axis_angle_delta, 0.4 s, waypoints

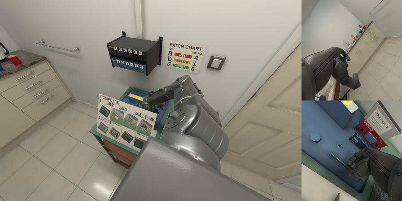R 374 -516 40, -3 39 -92, 9 -92 -39, 15, tips 13 26 105, 20 53 105, 5 53 105, -8 34 56, -18 33 50. L 530 300 378, 41 8 -91, -90 15 -40, 28, tips 13 -11 91, 13 -67 92, 5 -36 62, -8 -34 55, -18 -33 50. Base. Head -60 46. Camera 93 -71 773, 35 -61 -72, -87 -50 0

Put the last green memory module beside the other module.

right position: 0.1 0.0 -0.7; rotation: -0.84 0.07 -0.53 0.9; gripper: 1.5; thumb: 0.0 0.0 -0.1; index: 0.0 0.0 0.0; middle: 0.0 0.0 0.0; ring: 0.0 0.0 0.0; little: 0.0 0.0 -0.1
left position: 0.1 0.0 0.0; rotation: -0.36 -0.38 -0.85 0.4; gripper: 2.9; thumb: -0.1 0.1 0.0; index: 0.0 0.0 0.0; middle: 0.0 0.0 0.0; ring: 0.0 0.0 -0.1; little: 0.0 0.0 0.0
base: 0.0 0.0 0.0
head: 0.9 0.0
